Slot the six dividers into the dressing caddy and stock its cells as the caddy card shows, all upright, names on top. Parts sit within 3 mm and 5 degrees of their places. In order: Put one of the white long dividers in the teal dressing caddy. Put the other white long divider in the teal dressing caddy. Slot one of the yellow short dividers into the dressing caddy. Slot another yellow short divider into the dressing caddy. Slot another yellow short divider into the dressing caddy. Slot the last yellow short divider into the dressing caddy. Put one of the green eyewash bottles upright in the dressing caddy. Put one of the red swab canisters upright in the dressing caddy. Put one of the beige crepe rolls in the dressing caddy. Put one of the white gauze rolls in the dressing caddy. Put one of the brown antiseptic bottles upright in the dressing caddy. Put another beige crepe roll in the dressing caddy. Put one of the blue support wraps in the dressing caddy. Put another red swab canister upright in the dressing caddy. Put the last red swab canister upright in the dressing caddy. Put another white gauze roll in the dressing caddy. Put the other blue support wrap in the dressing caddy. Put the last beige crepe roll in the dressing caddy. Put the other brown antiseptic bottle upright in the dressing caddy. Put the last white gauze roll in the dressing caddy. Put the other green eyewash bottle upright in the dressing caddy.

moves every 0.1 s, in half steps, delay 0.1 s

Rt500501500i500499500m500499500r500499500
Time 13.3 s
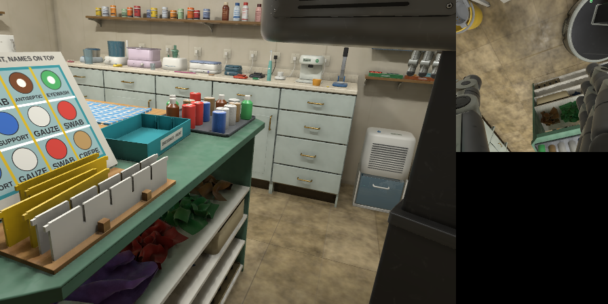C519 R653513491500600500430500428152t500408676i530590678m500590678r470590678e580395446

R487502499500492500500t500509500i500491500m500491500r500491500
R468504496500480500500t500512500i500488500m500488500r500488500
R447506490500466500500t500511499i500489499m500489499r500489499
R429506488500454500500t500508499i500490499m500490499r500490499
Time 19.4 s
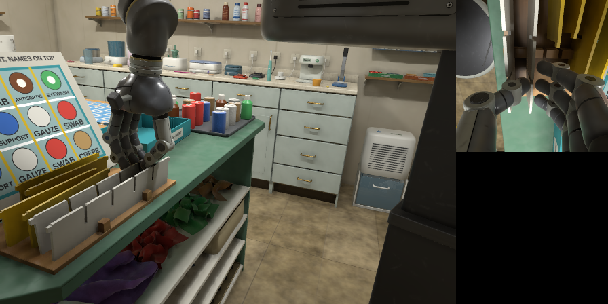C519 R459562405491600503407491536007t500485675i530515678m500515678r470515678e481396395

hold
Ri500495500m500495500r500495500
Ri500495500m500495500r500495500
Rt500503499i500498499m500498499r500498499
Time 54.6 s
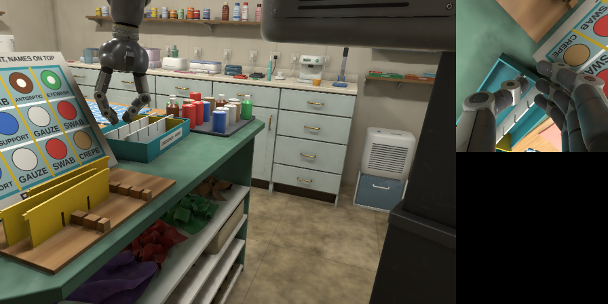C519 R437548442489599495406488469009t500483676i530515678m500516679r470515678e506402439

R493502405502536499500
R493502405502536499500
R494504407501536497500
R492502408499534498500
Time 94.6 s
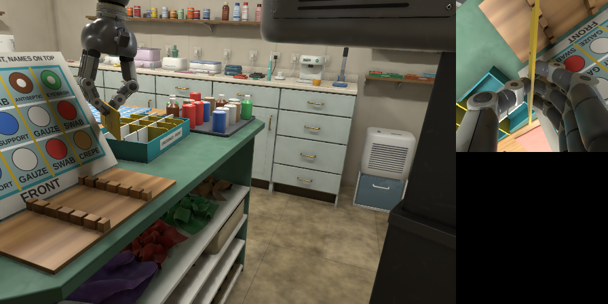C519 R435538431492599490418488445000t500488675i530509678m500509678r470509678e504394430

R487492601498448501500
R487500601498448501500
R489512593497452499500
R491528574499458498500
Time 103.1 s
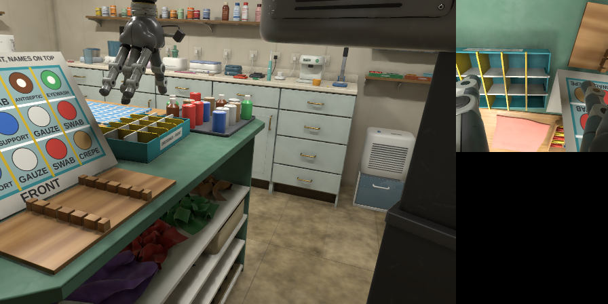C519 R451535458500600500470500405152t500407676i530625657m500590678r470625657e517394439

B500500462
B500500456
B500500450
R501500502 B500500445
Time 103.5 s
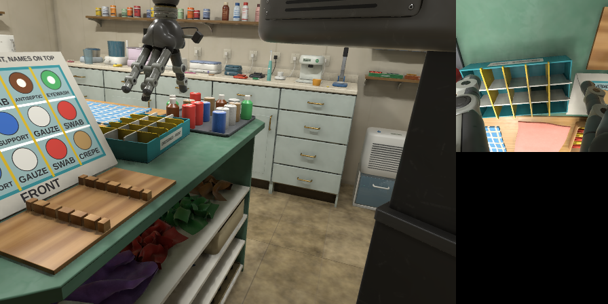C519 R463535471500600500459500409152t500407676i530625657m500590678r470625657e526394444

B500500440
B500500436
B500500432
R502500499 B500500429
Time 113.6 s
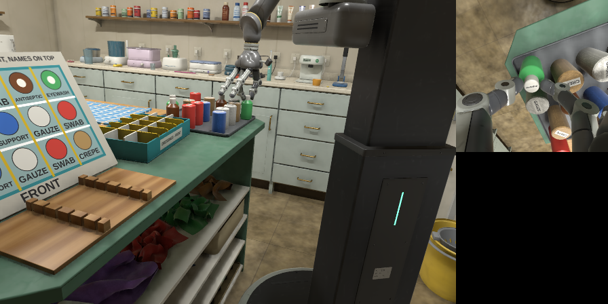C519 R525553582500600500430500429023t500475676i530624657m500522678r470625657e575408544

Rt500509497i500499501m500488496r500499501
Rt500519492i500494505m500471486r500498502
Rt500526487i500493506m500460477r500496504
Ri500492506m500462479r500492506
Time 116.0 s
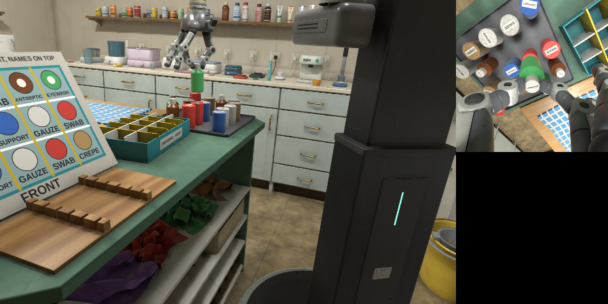C519 R473522546501600500419501441016t500479675i530597676m500519677r470601674e547393522

R412508439501506502500e441532482
R411508438501506502500
R414512438501506502500
R419514442501504502500
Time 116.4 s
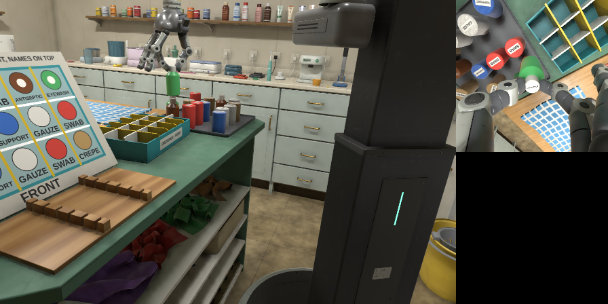C519 R453524532501600500416500445016t500479675i530597676m500519677r470600674e534401517

R428518448498504501500
R441522460498504501500
R460526474501504502500
R479524483
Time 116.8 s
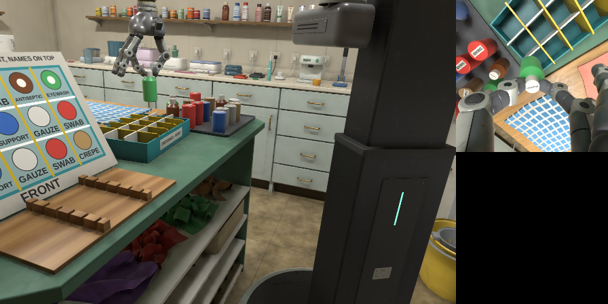C519 R436529521501600500414501449016t500479675i530597676m500519677r470600674e521410512

R493512493
R499502498
hold
hold
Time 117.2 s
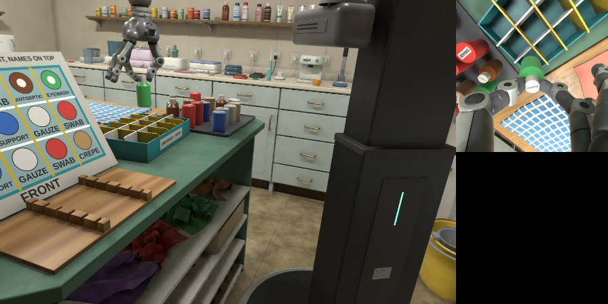C519 R433532519500600500414500449016t500479675i530597676m500519677r470600674e518413510

R501514502498500501500
R501532504498500504500
R501548504
R501558502
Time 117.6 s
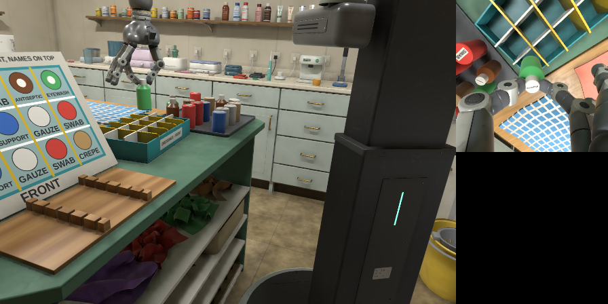C519 R433536519499600499414499449016t500479675i530597676m500519677r470600674e518415511

R499560498
R500556500
R501544502
R501528502
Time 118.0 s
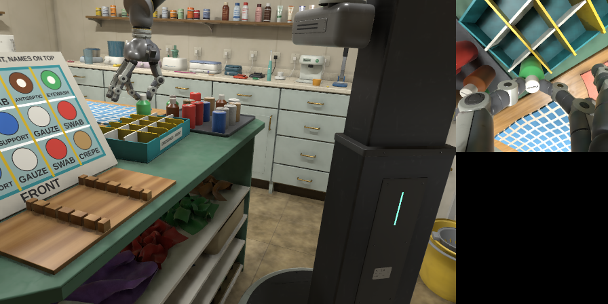C519 R433549519499600499414499449016t500479675i530597676m500519677r470600674e515423512

R502514499
hold
hold
hold
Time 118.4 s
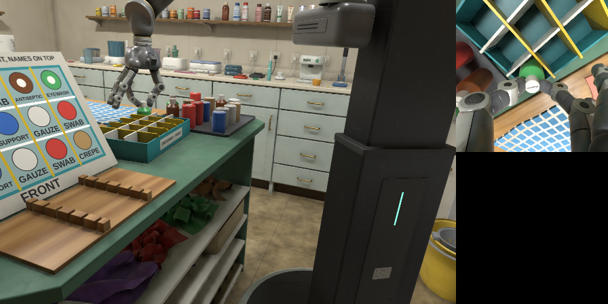C519 R433553519499600499414498449016t500479675i530597676m500519677r470600674e514426513

R498498501
R497498502
hold
hold
hold
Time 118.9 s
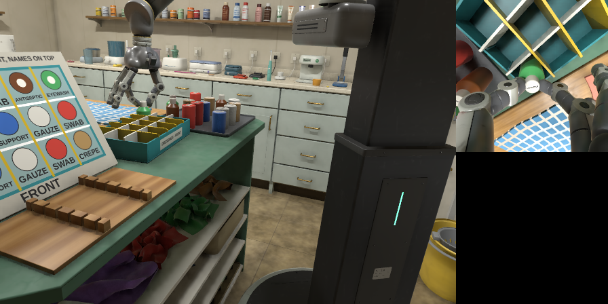C519 R433553520499600499414498449016t500479675i530597676m500519677r470600674e514426513

R500500500t500513495m500477490
Rt500500501m500499500
Rt500498500m500501500
Rt500498500m500503500
Rt500497499m500503499
Rt500497500m500503500
Rt500497500
Rt500497499
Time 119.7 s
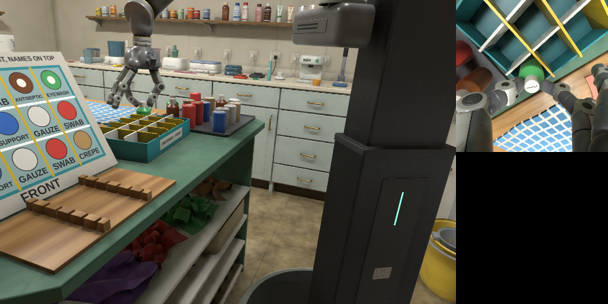C519 R433553520499600499414498449025t500475675i530597676m500523677r470600674e513426513

R502490499t500499500m500501500
R502472499t500499500i500513492m500502500r500512493
R504454509t500499501i500517490r500518488
R511448526i500516490r500518488
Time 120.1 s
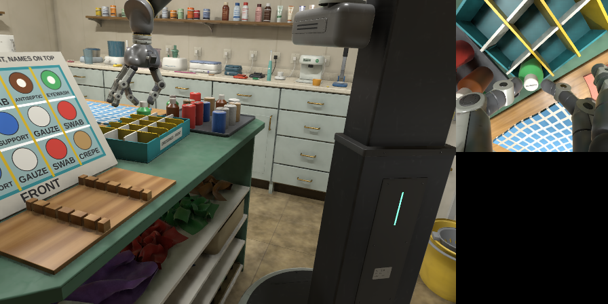C519 R433551520498600499414498449028t500473675i530599675m500525678r470602674e514424512

R522454550i500516489r500513490
R531468573t500499500i500512490m500501500r500509493
R537482586t500499500i500509492
R538494590r500503497
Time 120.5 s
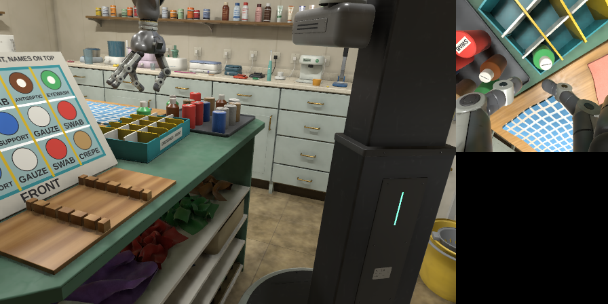C519 R437541530498600500414498449030t500472676i530621661m500526678r470621660e520418517

R539498592501502497500i500505496r500503497
R539502592i500505496
R539504592r500504496
R539504592i500504496
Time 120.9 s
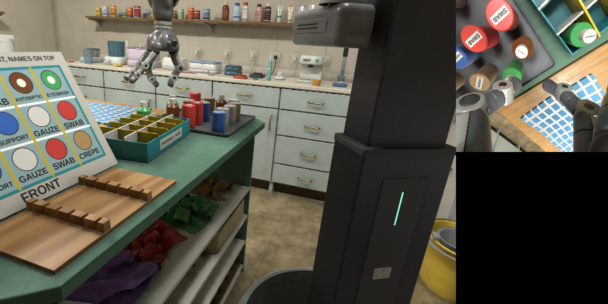C519 R446540550499600499413499450032t500471676i530621660m500527678r470622660e527419525

R539504592i500502498e529524538
R538504590r500503497
R539504592
R539504592
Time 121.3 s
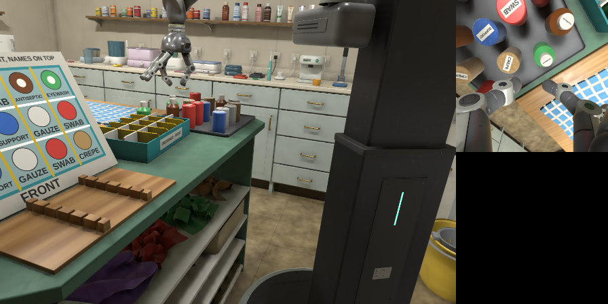C519 R455541571499600499414499450032t500471676i530625657m500527678r470622660e533424533

R538504590
R540506589502500499500r500503497
R536508580
R529510570
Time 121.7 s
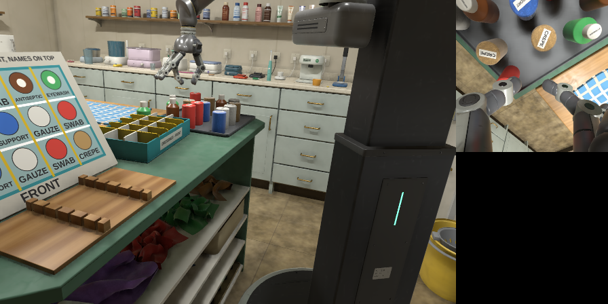C519 R464542591500600499414499450032t500471676i530625657m500527678r470621660e536433538

R524512556r500503497
R518514541
R510512525
R504506509r500503497
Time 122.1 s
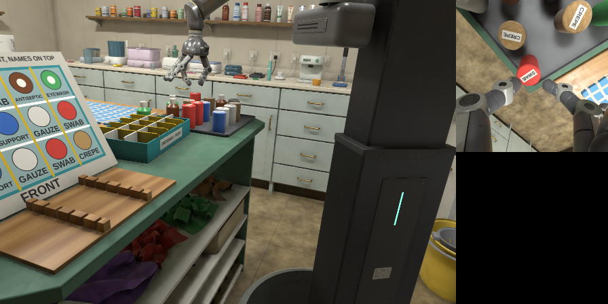C519 R469545604500600499414500450032t500471676i530625657m500527678r470619662e537442541

hold
R500498500r500503497
Rr500507494
R498508501t500491500m500509500
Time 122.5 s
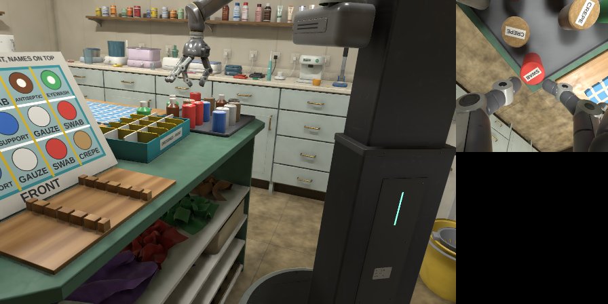C519 R470546605500600500414500450032t500471676i530625657m500527678r470617663e537443541

R497520499t500488500m500512500
R499534498
R499542498
R499542498
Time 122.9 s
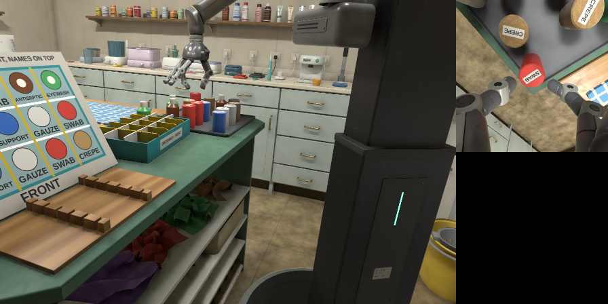C519 R469550605500600500413500450051t500462676i530625657m500536678r470624657e536447541

R500534500
R500520500
hold
hold
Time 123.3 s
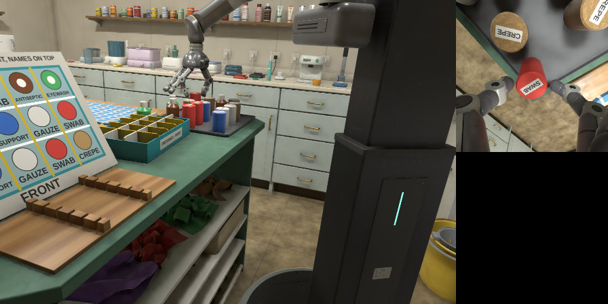C519 R469557605500600500413500450055t500460676i530625657m500538678r470625657e535453541

hold
hold
Rt500508500m500492500
Rt500503499i500499501m500495499
Rt500513498i500495504m500481496r500497503
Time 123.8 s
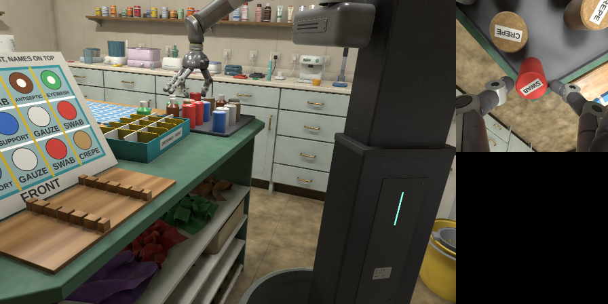C519 R469557605500600500413500450054t500460676i530625657m500538678r470625657e535452541

Rt500505500i500499500m500496500r500500499
Rt500505499i500499500m500494499r500499500
Rt500515496i500497503m500477493r500498502
Rt500525491i500495504m500461484r500493506
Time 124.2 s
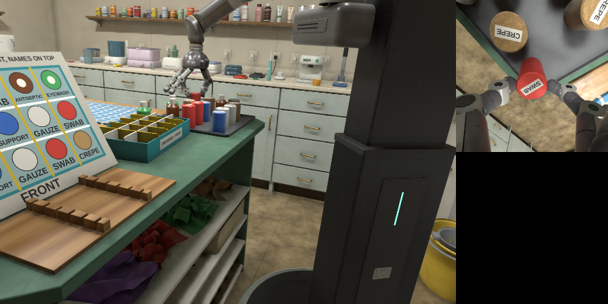C519 R469557605500600500413500450045t500465676i530622659m500533678r470623658e535452541

Rt500528490i500492506m500458482
Rt500528490i500492506r500492506
Rt500527491i500492505m500460483r500492506
R500488500i500492505m500461484r500492505
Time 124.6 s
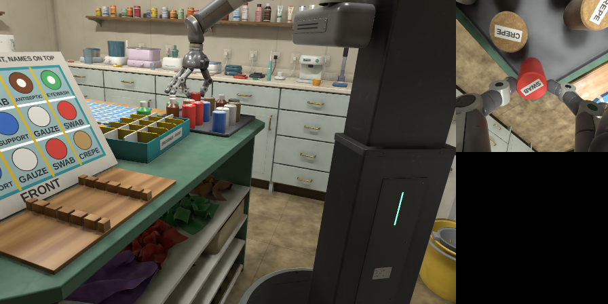C519 R469557605500600500413500450041t500466675i530615664m500531677r470616664e535452541

R500468500t500525492i500492505r500492505
R499446496i500492505m500462485r500492505
R500430486i500493504m500463485r500492505
R494422470t500524492i500492504r500492505
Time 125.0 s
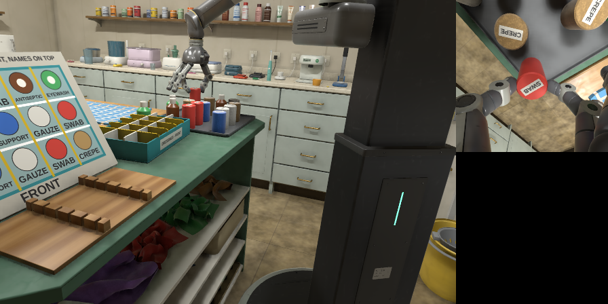C519 R469551605500600500413500450041t500466675i530606670m500531677r470607670e536446541

R488420447i500493504r500493504
R482432425e515412483
R481450409i500495503
R478470401
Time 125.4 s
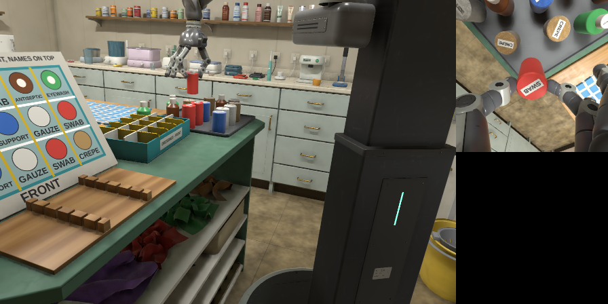C519 R466534594500600501414500450041t500466675i530598675m500531677r470599675e539427539

R474484396
R476492395
R476494395
R476494395
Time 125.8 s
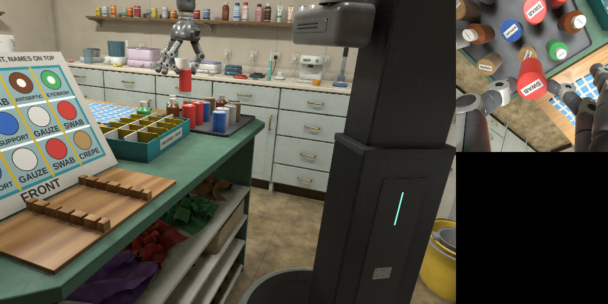C519 R461530571500600501413500450041t500466675i530595676m500531677r470598675e539413532

R475496393
R476496395
R476494395
R476498395
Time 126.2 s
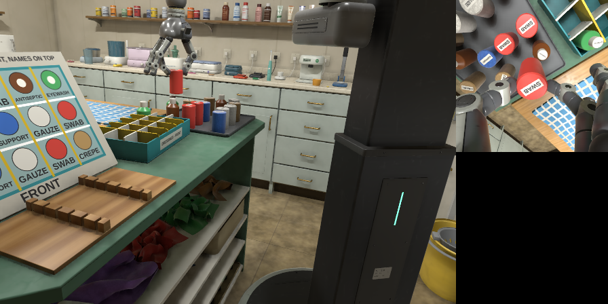C519 R455529547500600501413500450041t500466675i530595676m500531677r470598675e535406523

R477504397
R478512405
R480520419
R486528441
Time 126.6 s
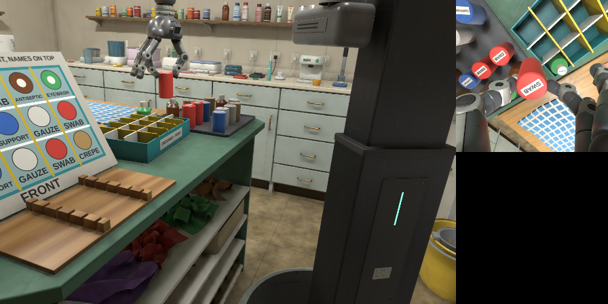C519 R450530525500600500413500450041t500466675i530595676m500531677r470598675e529402514

R493534466
R497526485e491518504
R499512496498498501500
hold
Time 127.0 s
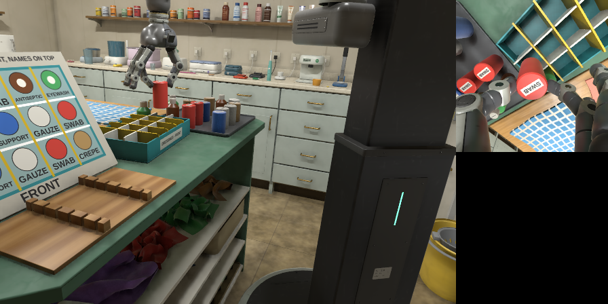C519 R448537516500600500413500450041t500466675i530595676m500531677r470598675e525405512

hold
hold
R500514500
R500532500
